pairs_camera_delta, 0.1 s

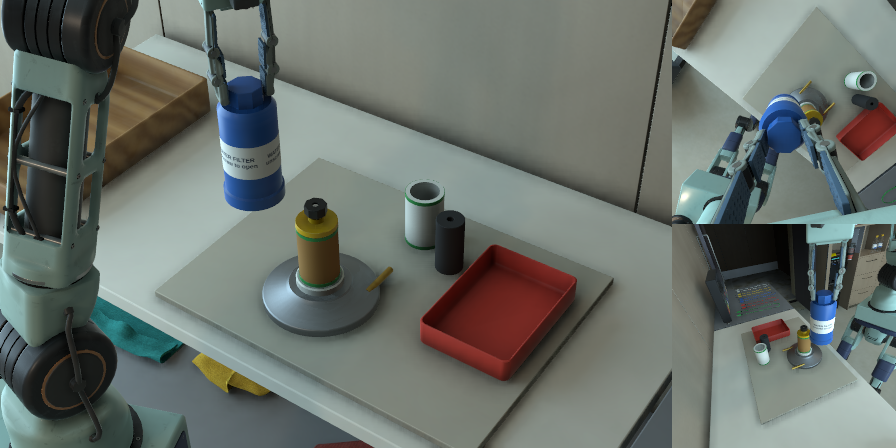R -118 -182 1434, 3 78 62, 94 -24 25, 46. Base. Camera 1116, -4 -77 -63

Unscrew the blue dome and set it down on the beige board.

position x=-25 y=+28 z=+38 rotation rx=+1.0 ry=+21.3 rz=+17.4 grip=-9 | base forward=+0 left=+0 turn_left=+0.0
